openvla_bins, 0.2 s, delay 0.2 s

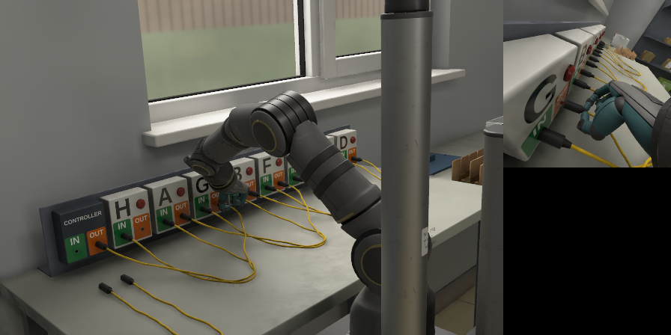R -51 103 1358, -19 81 56, 81 -19 56, 0, tips 13 31 90, 17 44 91, 6 37 53. Base. Camera 487, -6 -97 -25

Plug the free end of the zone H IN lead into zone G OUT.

126 127 129 128 128 128 0 128 128 128 128 128 128 128 128 128 128 128 128
